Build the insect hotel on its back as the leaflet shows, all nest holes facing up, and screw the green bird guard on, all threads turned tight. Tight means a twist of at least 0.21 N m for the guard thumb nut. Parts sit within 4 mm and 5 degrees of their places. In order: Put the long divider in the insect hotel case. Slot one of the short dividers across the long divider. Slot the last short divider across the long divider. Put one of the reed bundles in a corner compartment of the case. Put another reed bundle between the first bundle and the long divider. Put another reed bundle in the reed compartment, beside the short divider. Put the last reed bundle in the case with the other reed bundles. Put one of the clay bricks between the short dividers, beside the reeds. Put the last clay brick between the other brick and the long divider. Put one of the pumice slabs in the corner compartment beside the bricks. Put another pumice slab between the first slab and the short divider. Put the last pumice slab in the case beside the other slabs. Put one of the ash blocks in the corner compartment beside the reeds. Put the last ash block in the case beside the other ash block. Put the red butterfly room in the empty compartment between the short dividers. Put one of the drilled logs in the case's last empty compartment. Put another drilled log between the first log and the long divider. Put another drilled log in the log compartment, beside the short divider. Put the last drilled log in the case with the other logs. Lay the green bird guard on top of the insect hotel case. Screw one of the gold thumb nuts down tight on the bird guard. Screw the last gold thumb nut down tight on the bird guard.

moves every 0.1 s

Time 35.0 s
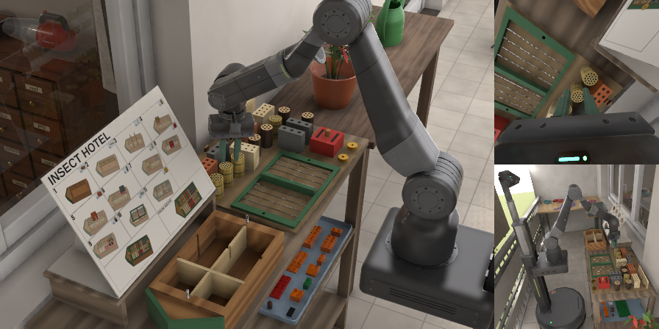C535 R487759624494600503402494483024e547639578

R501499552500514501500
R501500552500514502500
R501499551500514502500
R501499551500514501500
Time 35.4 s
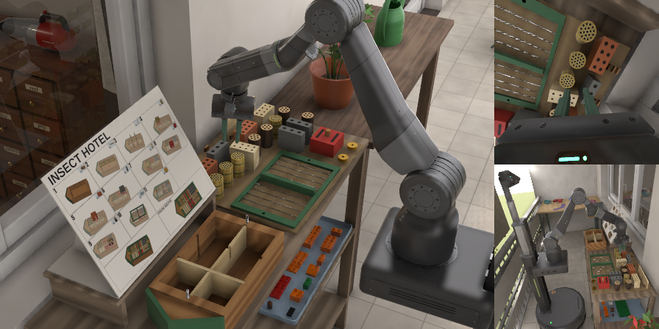C535 R487759644492600503400492502024e545645590

R501499552500514501500
R501500552500514502500
R501499551500514502500
R500499551500514502500
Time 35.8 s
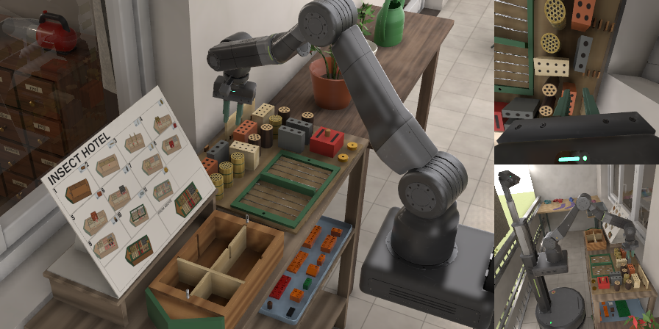C535 R487758670491600504404490526024e543653603

R500499551500514502500
R501500551500514502500
R501501548500513502500
R501508535500510501500
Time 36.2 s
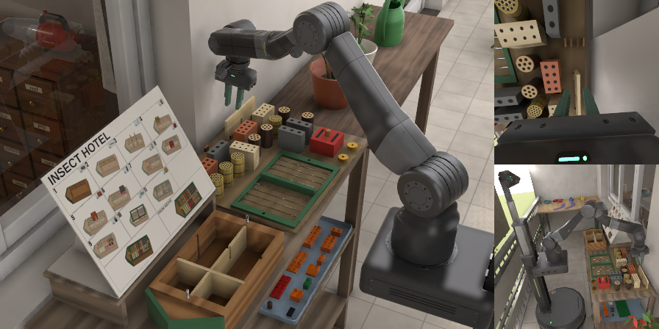C535 R487759690490599505411488543024e541664616

R501515520500506501500
R500511508
hold
hold
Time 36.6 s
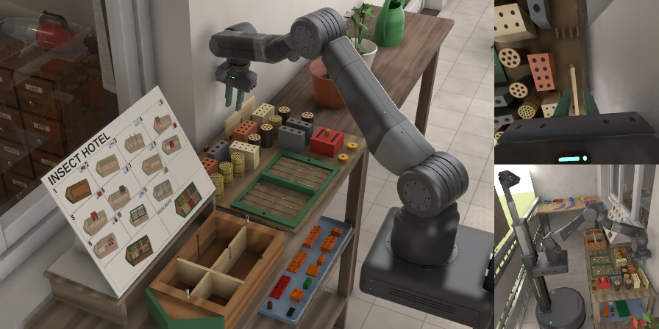C535 R488763696489599506413488548024e540669620

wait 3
R500499498
R500499497
R500499497
hold
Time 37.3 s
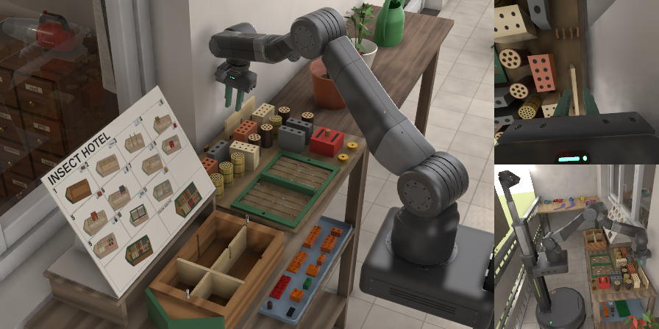C535 R487763695489599506413488548024e540669620

hold
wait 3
R502506501
R503514503
R503516503
